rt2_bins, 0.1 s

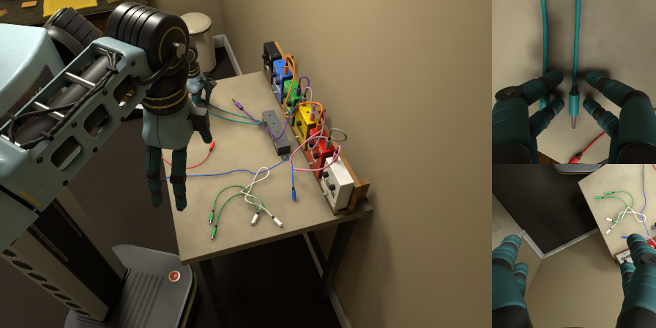R 411 -31 445, 0 0 -100, 0 100 0, 112, tips 19 -66 131, 19 66 131, -19 66 131, -19 -66 131. L 189 543 21, 5 -1 -100, -28 -96 0, 23, tips 19 20 131, 19 -19 131, -19 -19 131, -19 19 131. Base. Camera 604 -349 888, -17 60 -78, 97 23 -4

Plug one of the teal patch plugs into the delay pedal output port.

0 128 128 128 128 128 128 0 128 128 128 128 128 128 128 128 128 128 128 128 128 128 127 128 128 128 203 128 128 128 128 128 128 128 128 128 128 128 128 128 128 128
